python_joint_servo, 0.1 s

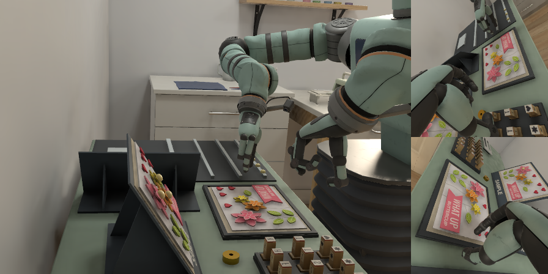R joints 82 42 -79 119 67 -60 58, 409 45 852, 1 5 -100, 46 89 5, 16, tips 13 19 105, 13 58 106, 5 37 62. L joints 62 114 -67 119 150 -51 -47, 398 360 935, 0 0 -100, -47 88 0, 25, tips 13 -13 91, 13 -65 92, 6 -36 63. Torso joints 195. Base. Camera 658 920 1152, -17 -95 -26, -99 16 5
right.servo_j([1.431, 0.730, -1.373, 2.077, 1.165, -1.049, 1.017])
right.gripper.move(0.016)
right.move_thumb(0.013, 0.019, 0.105)
right.move_index(0.013, 0.058, 0.106)
right.move_middle(0.005, 0.037, 0.062)
left.servo_j([1.086, 1.991, -1.170, 2.078, 2.624, -0.881, -0.823])
left.gripper.move(0.025)
left.move_thumb(0.013, -0.013, 0.091)
left.move_index(0.013, -0.065, 0.092)
left.move_middle(0.006, -0.036, 0.063)
torso.move(0.195)
base.move(0.000, 0.000, 0.000)

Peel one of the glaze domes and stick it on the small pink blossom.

right.servo_j([1.409, 0.733, -1.365, 2.156, 1.095, -1.211, 1.290])
right.gripper.move(0.012)
right.move_thumb(0.013, 0.022, 0.105)
right.move_index(0.013, 0.056, 0.106)
left.gripper.move(0.026)
